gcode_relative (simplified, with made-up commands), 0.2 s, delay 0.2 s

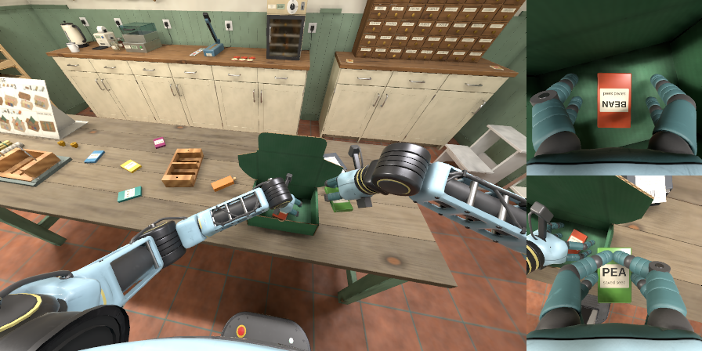R 466 -158 196, 46 11 -88, 23 -97 0, 0, tips 19 -9 128, 19 6 126, -19 32 131, -19 -31 131. L 513 -14 27, 45 -13 -88, -28 -96 0, 96, tips 19 56 131, 19 -56 131, -19 -57 131, -19 57 131. Base. Camera 132 10 596, 67 10 -74, 14 -99 0

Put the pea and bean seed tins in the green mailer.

T2 G91 G1 X-12.2 Y6.4 Z37.5 A0.0 B0.0 C0.0 S98.2
T2 M100 (thumb) 0.0 1.4 0.0
T2 M100 (index) 0.0 -1.8 0.0
T2 M100 (middle) 0.0 -1.1 0.2
T2 M100 (ring) 0.0 1.7 0.0
